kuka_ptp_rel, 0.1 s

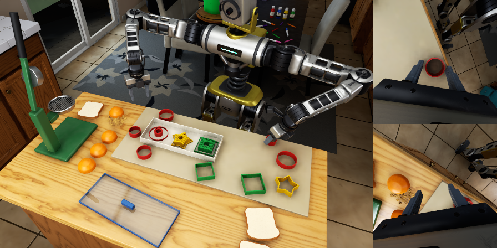R joints 117 71 -122 116 -85 81 -15, 380 -320 1022, 1 0 -100, -84 54 0, 64. L joints 96 94 -109 128 -79 76 -82, 263 308 973, -13 -31 -94, -92 39 0, 56. Torso joints 477. Base. Camera 1139 438 1843, -60 -39 -69, -54 84 -1

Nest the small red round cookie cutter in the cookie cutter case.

L: GRIP(34.9)
